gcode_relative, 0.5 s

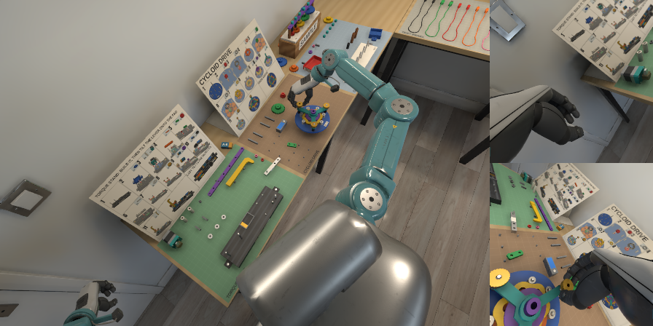R 441 -608 103, 0 1 -100, 87 50 0, 17, tips 15 31 124, 24 63 125, 7 63 125. L 571 318 143, -1 0 -100, -95 30 1, 16, tips 15 -31 125, 24 -63 126, 7 -63 126. Base. Camera 156 47 916, 36 -33 -87, -83 -55 -13

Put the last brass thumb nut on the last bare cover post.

T1 G91 G1 X0.2 Y0.1 Z-10.1 A0.0 B0.0 C0.0 S2.7
